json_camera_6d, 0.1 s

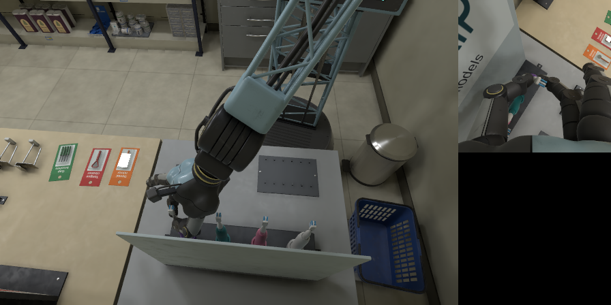R -118 145 587, -44 61 66, -41 -79 45, 4, tips 0 -13 175, 30 100 175, 0 14 177, -30 99 175. Camera 803, -3 -52 -85
{"arm": {"position": [-0.118, 0.145, 0.587], "rotation": [-0.799, 0.069, -0.597, -0.408, -0.792, 0.453], "gripper": 0.004, "thumb": [0.000, -0.013, 0.175], "index": [0.030, 0.100, 0.175], "middle": [0.000, 0.014, 0.177], "ring": [-0.030, 0.099, 0.175]}}

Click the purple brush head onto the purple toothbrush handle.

{"arm": {"position": [-0.118, 0.147, 0.591], "rotation": [-0.799, 0.069, -0.597, -0.408, -0.792, 0.454], "gripper": 0.000, "thumb": [0.000, 0.014, 0.160], "index": [0.030, 0.099, 0.175], "middle": [0.000, -0.029, 0.150], "ring": [-0.030, 0.099, 0.175]}}
